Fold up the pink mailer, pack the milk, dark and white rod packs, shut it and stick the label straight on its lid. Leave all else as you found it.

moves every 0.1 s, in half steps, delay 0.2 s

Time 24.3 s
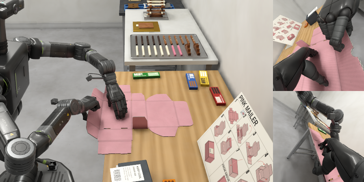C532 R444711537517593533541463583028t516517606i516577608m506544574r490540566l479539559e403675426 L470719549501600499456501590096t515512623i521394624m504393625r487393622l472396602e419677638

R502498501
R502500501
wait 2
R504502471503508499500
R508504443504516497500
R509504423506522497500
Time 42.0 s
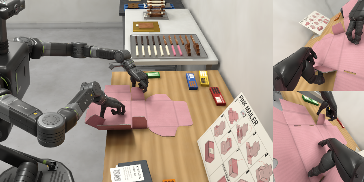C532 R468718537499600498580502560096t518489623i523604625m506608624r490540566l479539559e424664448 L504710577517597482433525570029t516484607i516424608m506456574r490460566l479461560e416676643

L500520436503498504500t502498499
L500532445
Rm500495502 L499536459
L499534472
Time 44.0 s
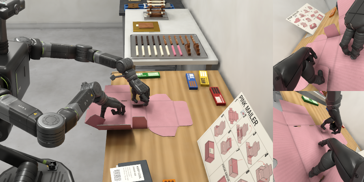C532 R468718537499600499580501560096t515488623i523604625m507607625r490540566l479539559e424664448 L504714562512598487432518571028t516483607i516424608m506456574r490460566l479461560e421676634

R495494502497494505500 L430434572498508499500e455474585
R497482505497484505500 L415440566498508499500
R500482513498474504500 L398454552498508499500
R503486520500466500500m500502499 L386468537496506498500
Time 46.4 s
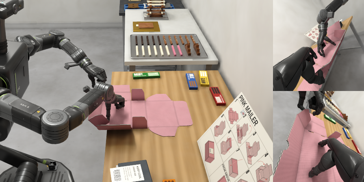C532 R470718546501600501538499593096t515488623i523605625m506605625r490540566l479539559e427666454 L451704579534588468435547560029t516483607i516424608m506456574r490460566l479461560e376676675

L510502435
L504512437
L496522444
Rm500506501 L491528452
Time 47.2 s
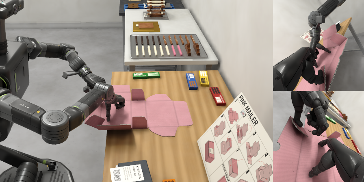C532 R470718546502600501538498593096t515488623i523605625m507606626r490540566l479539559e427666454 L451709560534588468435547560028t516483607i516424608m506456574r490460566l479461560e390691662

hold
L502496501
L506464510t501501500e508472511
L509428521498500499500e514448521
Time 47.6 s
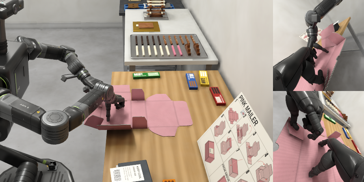C532 R470718546502600501538498593096t515488623i523605625m507606626r490540566l479539559e427666454 L450710558534588468435547560028t516483607i516424608m506456574r490460566l479461560e390693661

Rm500506500 L513404527
L513408527
L509438518t499500500
L504474509
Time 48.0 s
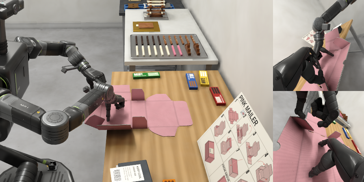C532 R470718546502600501538499593096t515488623i523605625m507606626r490540566l479539559e427666454 L452695562535588468436548560029t517483607i516424608m506456574r490460566l479461560e392682665

Rm499506499
hold
hold
hold
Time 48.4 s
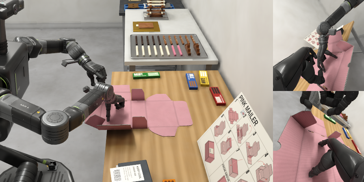C532 R470719546501600501538499593096t515488623i523605625m506606625r490540566l479539559e427666454 L452692564535588468436547560028t516483607i516424608m506456574r490460566l479461560e392680665

hold
L504502502
Rm500506501
hold
L502500501
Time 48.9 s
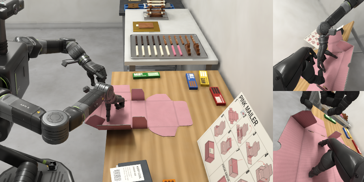C532 R470719546501600501538499593096t515488623i523605625m506606624r490540566l479539559e427666454 L453692564535588468436548560028t516483607i516424608m506456574r490460566l479461560e392680665

hold
hold
L498498542508504506500
Rm500507501 L494496583515508515500
L492492613517508518500
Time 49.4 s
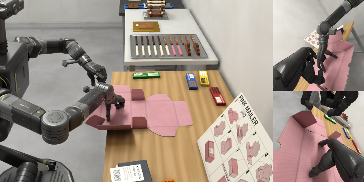C532 R470719546501600501538499593096t515488623i523605625m506606625r490540566l479539559e427666454 L452692565533589469436546561028t516483607i516424608m506456574r490460566l479461560e392679666

L487496613517510518500
L489512610515510515500
L492530604510510512500
L491552597505506507500
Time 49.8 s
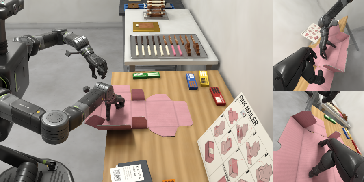C532 R470718546502600501538499593096t515488623i523605625m506606626r490540566l479539559e427666454 L450692587522595478435531570028t516483607i516424608m506456574r490460566l479461560e378667676

L493566589502506501500
Rm499507499 L495578577499504497500
L498584567496504495500
L506590548494502494500
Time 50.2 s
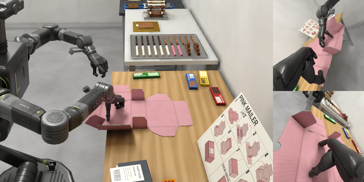C532 R470718546502600501538499593096t515488623i523605625m506606626r490540566l479539559e427666454 L448704604519596478438529573028t516483607i516424608m506456574r490460566l479461560e364664680

Rm500507500 L513590532492502494500
L524584515492502494500
L534570504492500494500
L548544494496500495500e539536487
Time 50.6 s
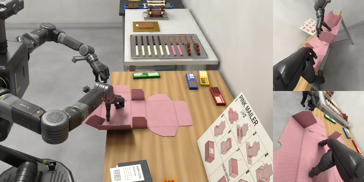C532 R470718546501600501538499593096t515488623i523605625m506606625r490540566l479539559e427666454 L450721611522594473440535572028t516483607i516424608m506456574r490460566l479461560e361666680

L555516486
Rm500507500 L540506489
Li499498502
Rm501507500
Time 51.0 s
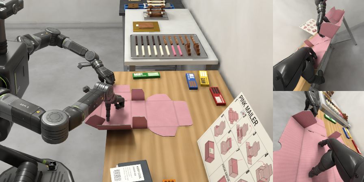C532 R470718546501600501538499593096t515488623i523605625m506607625r490540566l479539559e427666454 L459725610525592470441539571028t516483607i517425606m506456574r490460566l479461560e368672678

Li499497502
L503506499i499497502
L503488499504500502500
L505454498504500505500i499497503
L511422492508500506500
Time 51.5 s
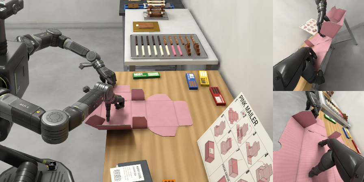C532 R470718546501600501538499593096t515488623i523605625m506607625r490540566l479539559e427666454 L459725610525592471440538571029t516483607i516423607m506456574r490460566l479461560e369672678

L517408482512500511500i500501500
L519412469516500513500i500502499
L522418459516500513500
L519424451514500512500i500501499
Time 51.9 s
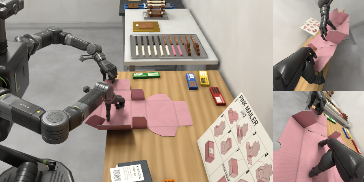C532 R470718546501600501538499593096t515488623i523605625m506607625r490540566l479539559e427666454 L461710607519596478439529573029t516484607i516422609m506456574r490460566l479461560e373668677

L517430443512500511500
L511436433510500507500
L507444427t500499500e564480468
Rm500507500 L504454420e561484467
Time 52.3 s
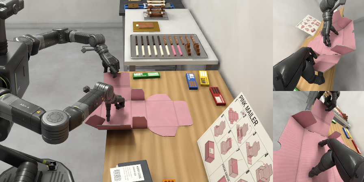C532 R470718546501600501538499593096t515488623i523605625m507606625r490540566l479539559e427666454 L464695595512598486437518575029t516484607i516423608m506456574r490460566l479461560e386666672

L503464418t500499499e557488465
L502476415
L504484412t501499499
L503496409
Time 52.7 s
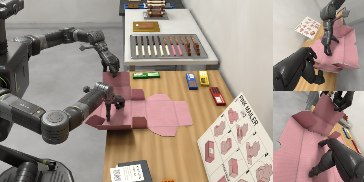C532 R470718546501600501538499593096t515488623i523605625m507607625r490540566l479539559e427666454 L464689581512598487437518575028t516483606i516423608m506456574r490460566l479461560e398664666

L503506409t501500500
L502510428
L502508462t500501500
Rm499507500 L501500514
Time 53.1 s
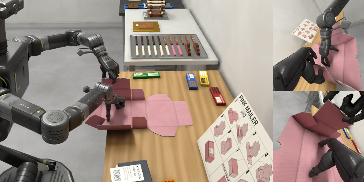C532 R470719546501600501538499593096t515488623i523605625m507607625r490540566l479539559e427666454 L465689564511598487437518576028t516482606i516423608m506456574r490460566l479461560e408665656

Rm499506500 L499492570
L497494609t500501500
L496506622e421494567
L495526620e421498560
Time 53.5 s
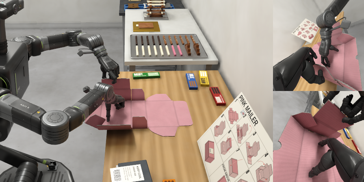C532 R470719546501600501538499593096t515488623i523605625m506607625r490540566l479539559e427666454 L465688573512598486437518575028t516483606i516423608m506456574r490460566l479461560e403665662

L496546614
L480542598
L449520575m500500502
L432482548499504502500m500501502
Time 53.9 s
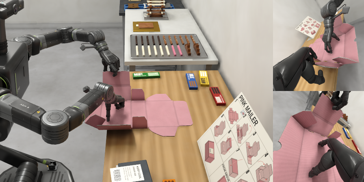C532 R470719546501600501538499593096t515488623i523605625m506608625r490540566l479539559e427666454 L464694595512598486437518575029t516483607i516423608m506456573r490460566l479461560e387665672

Rm499504501 L439448529498510499500m500500501
L464426508498516499500
Rm500503501 L491412491496522498500
Rm501502501 L506424485496520498500m500500499
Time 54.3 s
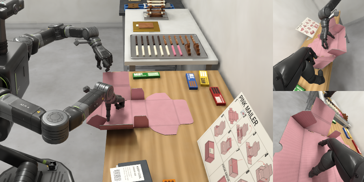C532 R470719546501600501538499593096t515488623i523605625m505609625r490540566l479539559e427666454 L452686602512598485441519578028t516483607i516423608m506457575r490460566l479461560e376661677

L506456489
Rm501501502 L502486496
hold
Rm500501502
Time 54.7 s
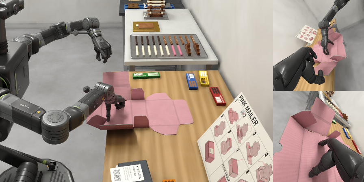C532 R470719546501600501538499593096t515488623i523605625m506609625r490540566l479539559e427666454 L453676600511598482448521583028t516483607i516423608m506457574r490460566l479461560e381660676

Rm500500501
Lt501502504i500497506m500500505
Lt503509512i501488514m499495522
Lt500518516i503478516m498473543
Rm501500501 Lt496523512i505476509m499448544
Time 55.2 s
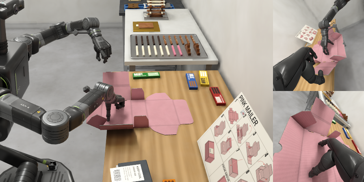C532 R470719547501600501538499593096t515488623i523605625m506608625r490540566l479539559e427666454 L453676600511598482448521583039t518489615i516414619m506455588r490460566l479461560e381660676

Rm501499501 Lt498520505i505488503m500445527
Li505497501m502465508
Lt500505499i503498500m502482500
Rm501498501 Lm501493500
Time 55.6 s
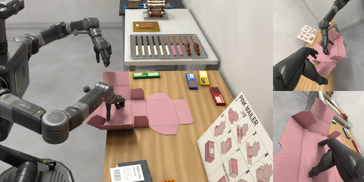C532 R470719547501600501538499593096t515488623i523605625m506608625r490540566l479539559e427666454 L453676600511598482448521583096t516512623i522396625m505399625r490460566l479461560e381660676

hold
L501500498t500495501i501501500m500501500
L521500486505506498500t500488502i501507501m500508500e526496489
Rm501498502 L549500467511516497500t500484501i500512501m500512500
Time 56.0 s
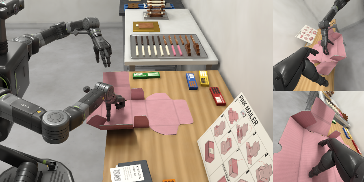C532 R470719547501600501538499593096t515488623i523605625m506608624r490540566l479539559e427666454 L453676600511598482448521583096t515510623i524397625m506395625r490460566l479461560e381660676

Rm501497502 L573500453514524494500t500486500m500512500
Rm501497503 L577502448517526493500t500489500i500505498m500512500
L576502450517524493500t500489500i500506499m500512500
L576500450517524493500t500491500i500510500m500512500
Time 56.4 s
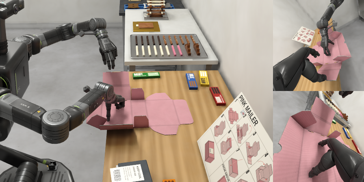C532 R470719547501600501538499593096t515488623i523605625m506607624r490540566l479539559e427666454 L464677593512599489460515590071t515494624i523408626m506408625r490460566l479461560e396660667

Rm500497502 L574502453515524492500i500512500m500512500
L571506456513522493500t500496500i500511500m500505500
L566514465512518495500i500504500m500505500e555488434
Rm500496502 L561520474509514496500t500497500i500504500e544490442
